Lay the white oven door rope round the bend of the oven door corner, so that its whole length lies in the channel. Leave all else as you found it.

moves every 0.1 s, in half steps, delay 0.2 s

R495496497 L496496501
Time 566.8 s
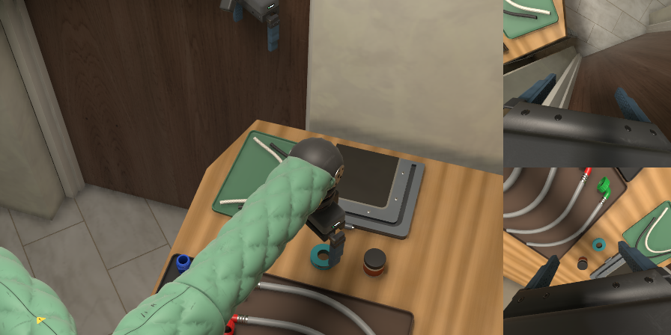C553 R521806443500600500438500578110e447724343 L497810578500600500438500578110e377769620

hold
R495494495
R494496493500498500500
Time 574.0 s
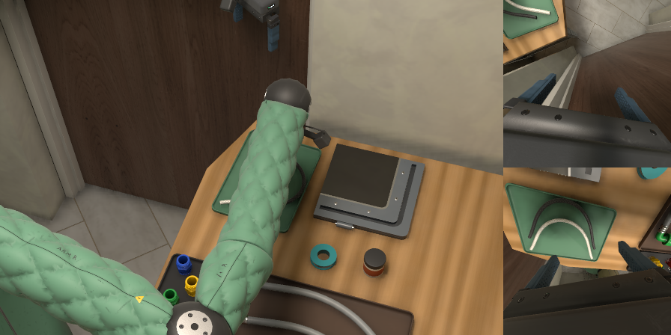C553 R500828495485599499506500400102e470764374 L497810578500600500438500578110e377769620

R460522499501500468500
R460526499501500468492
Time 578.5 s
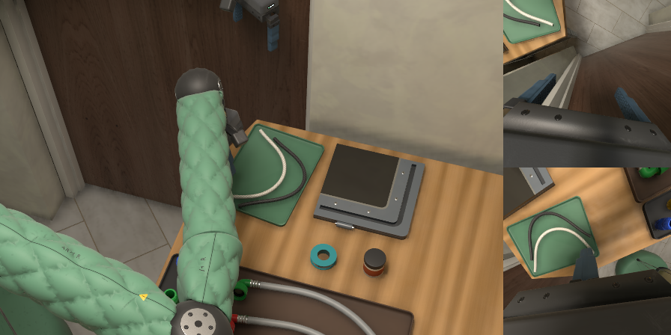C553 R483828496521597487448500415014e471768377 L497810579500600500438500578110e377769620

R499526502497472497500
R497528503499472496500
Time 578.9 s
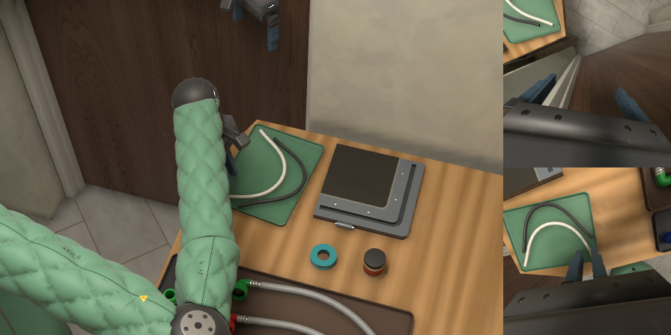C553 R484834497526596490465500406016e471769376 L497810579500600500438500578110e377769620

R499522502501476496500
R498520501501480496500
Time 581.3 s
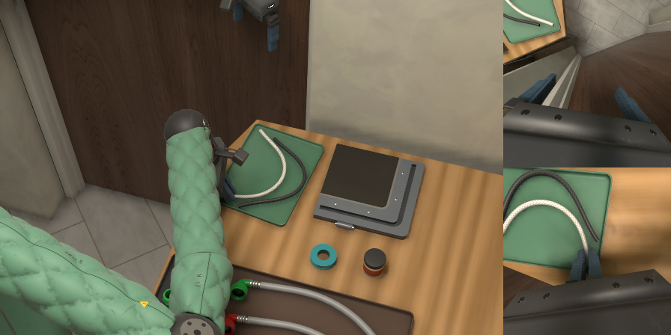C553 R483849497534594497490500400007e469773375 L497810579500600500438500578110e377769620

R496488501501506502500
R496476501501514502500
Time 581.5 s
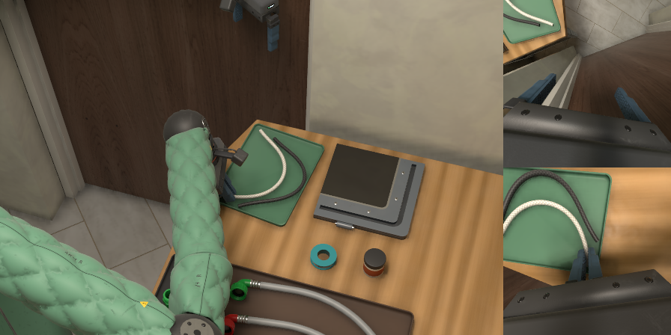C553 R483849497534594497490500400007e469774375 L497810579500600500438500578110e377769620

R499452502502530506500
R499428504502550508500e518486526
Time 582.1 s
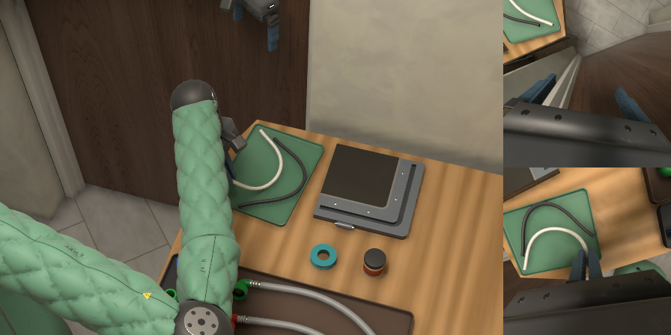C553 R483831498522596486444501417007e472770380 L497810579500600500438500578110e377769620

R498428509506572507500
R498432509505572505500
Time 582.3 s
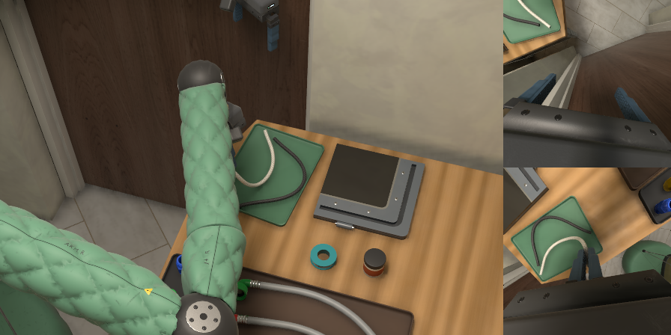C553 R483822499515597483423501436007e474769383 L497810579500600500438500578110e377769620

R499432511507572502500
R500434515509572502500e509490518
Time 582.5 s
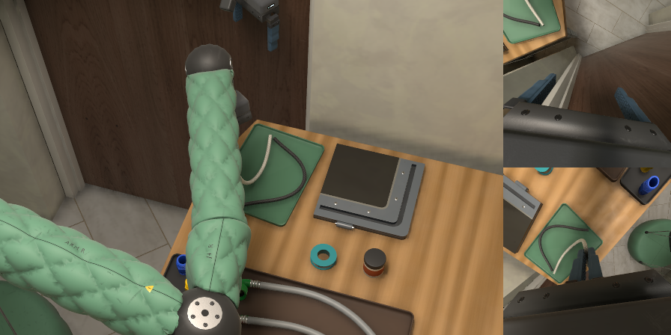C553 R483815500508598482408500460007e475769384 L497810579500600500438500578110e377769620

R498436515509572502500e509488516
R498434515508572500500
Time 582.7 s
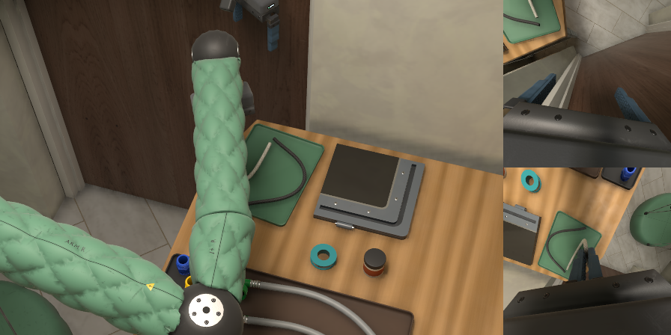C553 R484808502503599484401501486007e475767386 L497810579500600500438500578110e377769620

R499434513508572498500
R497436511508572498500
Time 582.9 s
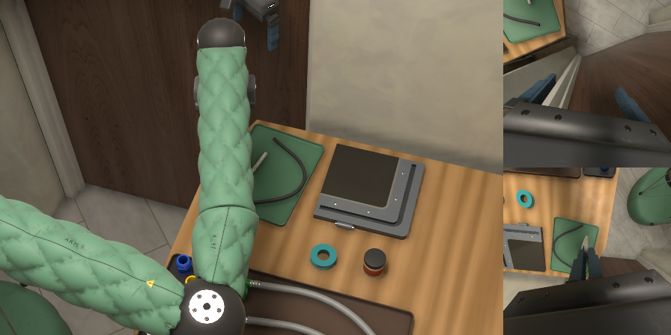C553 R484801503499599487401500515007e476765386 L497810579500600500438500578110e377769620

R496428509508574498500
R498424507507572496500
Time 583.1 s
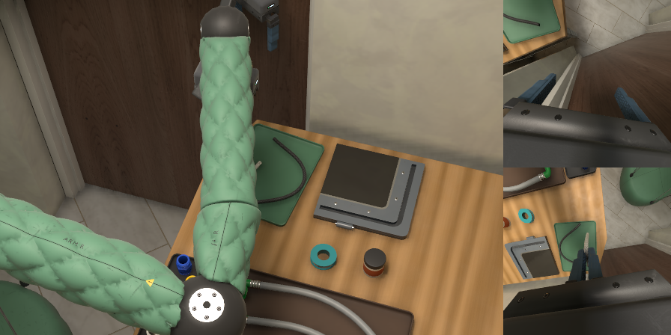C553 R484794504496599491409500541007e476764387 L497810579500600500438500578110e377769620

R504440505505572495500e505484503
R513464502505572495500
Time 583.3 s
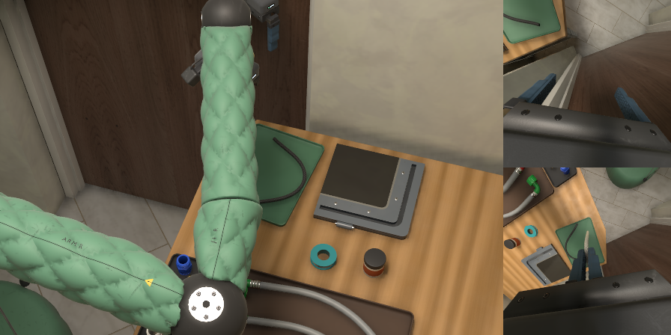C553 R484786505496600495424500565007e477762387 L497810579500600500438500578110e377769620

R539484491504572493500
R560500479504572493500
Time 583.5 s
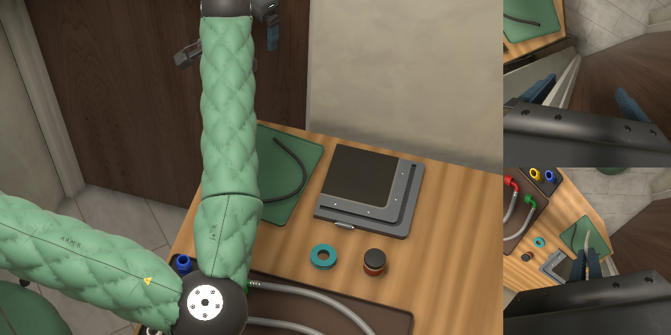C553 R485782506497600497445500583007e477760386 L497810579500600500438500578110e377769620

R567520473504574491500
R566536475503572489500
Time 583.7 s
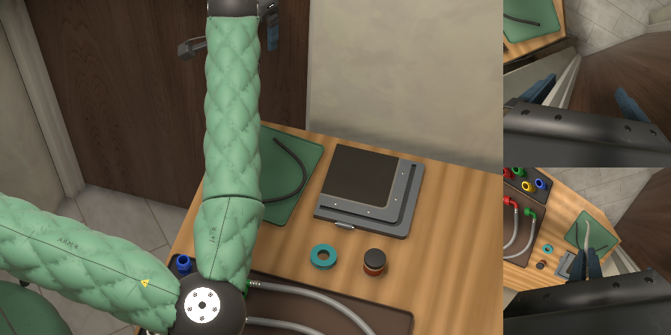C553 R492782503499600499469500595007e475760383 L497810579500600500438500578110e377769620

R568544475501572487500
R570548476498564486500
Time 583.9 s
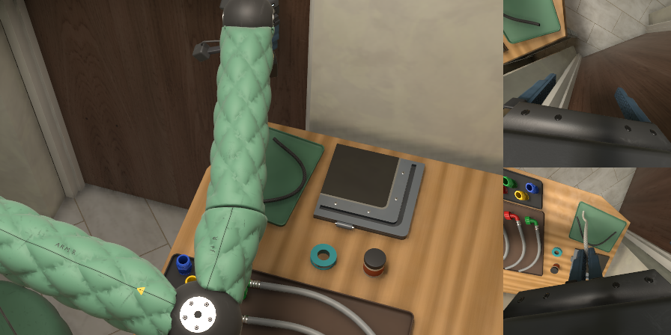C553 R500786500503600500497500600007e474761380 L497810579500600500438500578110e377769620

R571552473496542487500e498512499
R575558472496522487500e498510499
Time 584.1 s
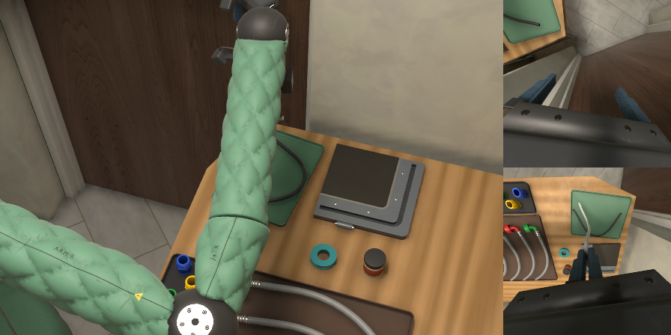C553 R508792498507600498522500598007e473762379 L497810579500600500438500578110e377769621

R571558472496506487500
R567560473496500487500
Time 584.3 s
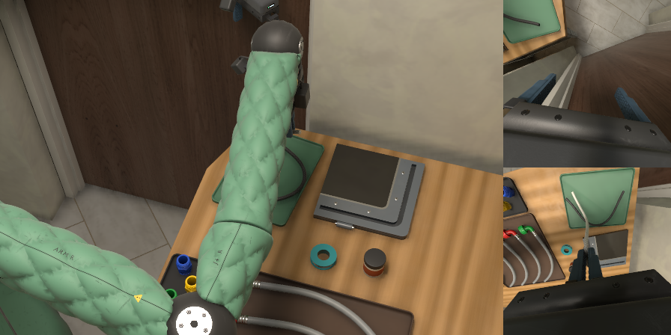C553 R517799495511599496531500595007e472762378 L497810579500600500438500578110e377769621

R564556476496498487500
R555552480497498488500
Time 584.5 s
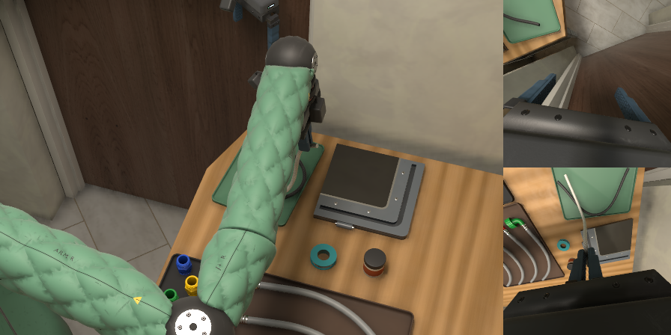C553 R527807491517598494532500595007e472764377 L497810579500600500438500578110e377769621

R540540487497498490500
R526526490498498492500
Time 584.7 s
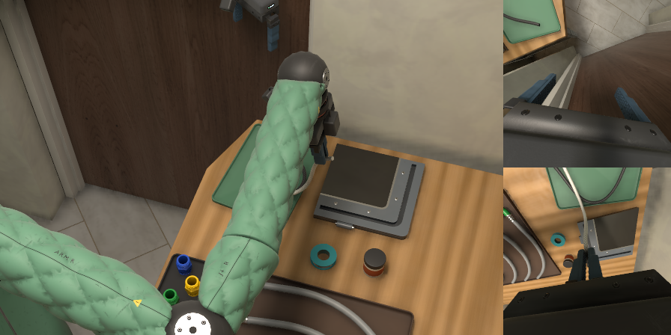C553 R532812489520598493532500595007e471765376 L497810579500600500438500578110e377769621

R513514496
R506504498
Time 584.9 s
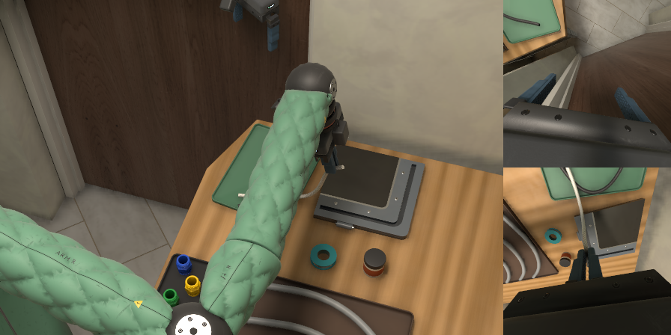C553 R535816488522597492532500595007e471766376 L497810579500600500438500578110e377769621

R500498500
hold
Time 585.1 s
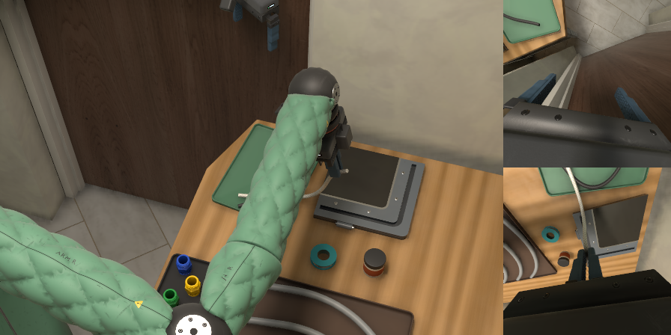C553 R536817488523597492531500595007e471766376 L497810579500600500438500578110e377769621

hold
R496496501
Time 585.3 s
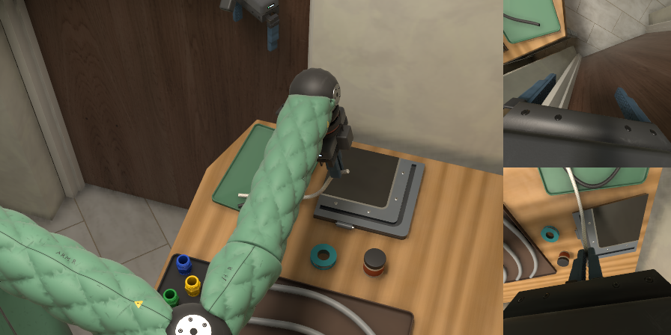C553 R536817488523597492531500595007e471766376 L497810579500600500438500578110e377769621

R498498501
R501502498
R509510495
R521524492
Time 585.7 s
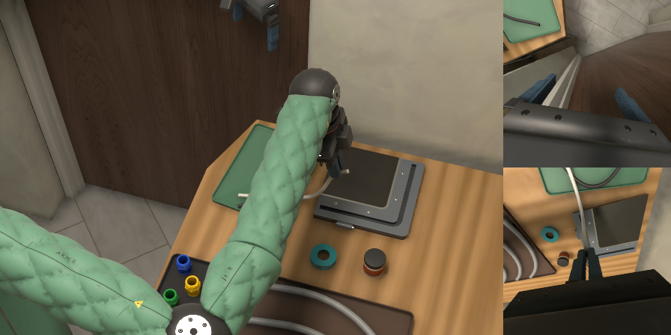C553 R536817488523597492531500595007e471767376 L497810579500600500438500578110e377769621

R530538487
R533542484
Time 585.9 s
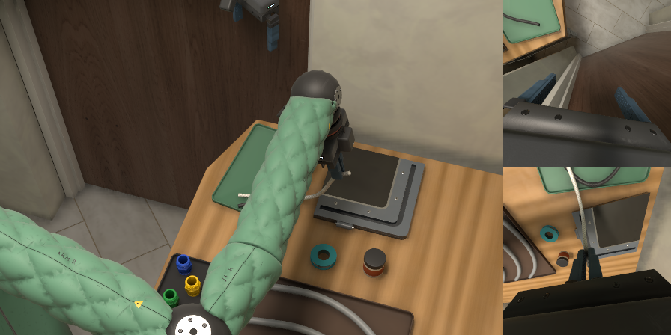C553 R538819487523597492531500595007e471767376 L497810579500600500438500578110e377769621

R537542485
R537540485e508514523
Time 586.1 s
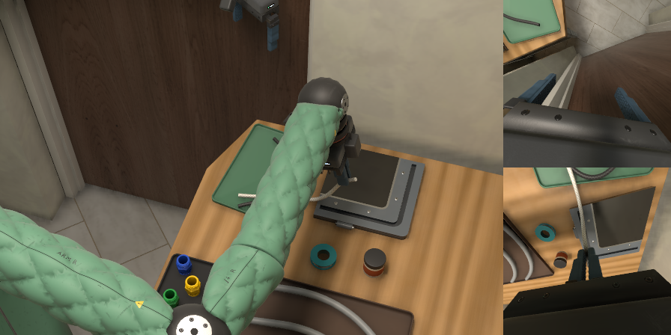C553 R542824485522597492531500595007e471769377 L497810579500600500438500578110e377769621

R535540486
R537538485
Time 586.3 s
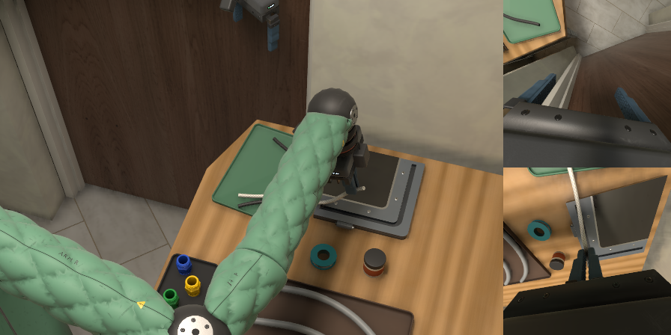C553 R546829484522597492531500595007e471770378 L497810579500600500438500578110e377769621

R537542485
R538542487
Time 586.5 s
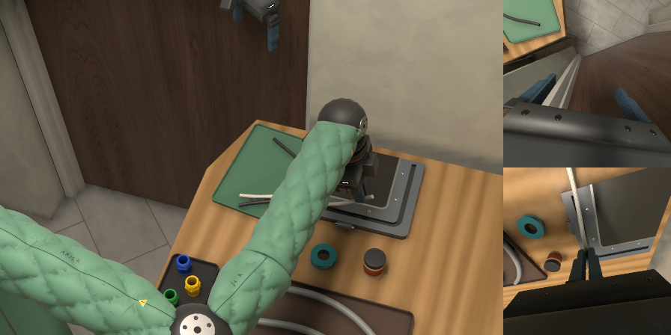C553 R551834482523597492531500595007e471771379 L497810579500600500438500578110e377769621

R538540487499498498500
R541528484499496498500
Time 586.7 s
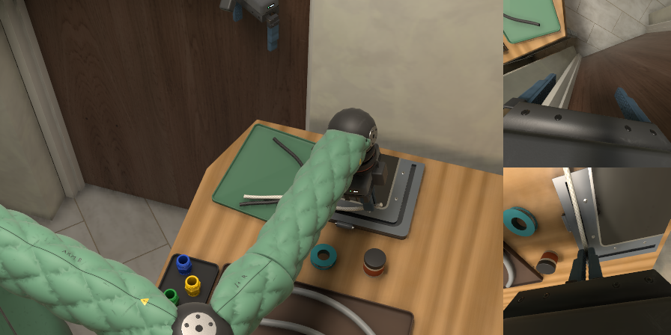C553 R555839481522597492531500595007e472773380 L497810579500600500438500578110e377769621

R543518482499490498500
R532506489501478498500
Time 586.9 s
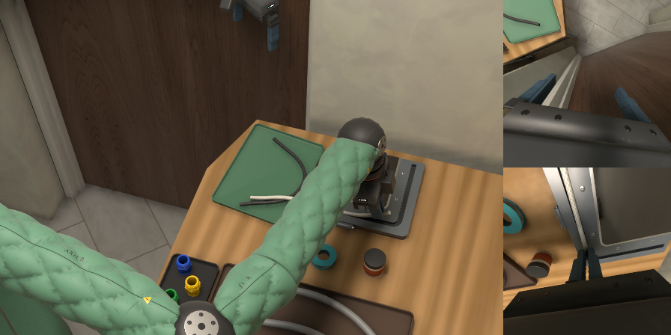C553 R561845478523597492530501595007e472774382 L497810579500600500438500578110e377769621

R519498495500468500500
R508494498500464500500
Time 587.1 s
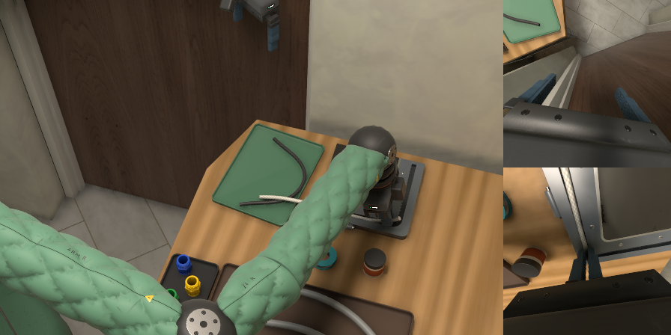C553 R565846477523597494525500597007e472775382 L497810579500600500438500578110e377769621

R502496501499462498500e505500509
R502496501499462498500
